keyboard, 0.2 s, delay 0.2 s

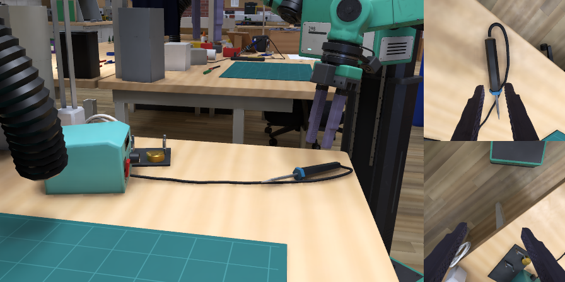R -12 59 1024, 0 100 0, 57 0 -82, 80. L 202 225 720, -18 98 -11, 51 0 -86, 29. Camera 299, 0 31 95, 100 -2 0

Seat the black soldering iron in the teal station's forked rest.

L> d4 f18 w2 k2 j3
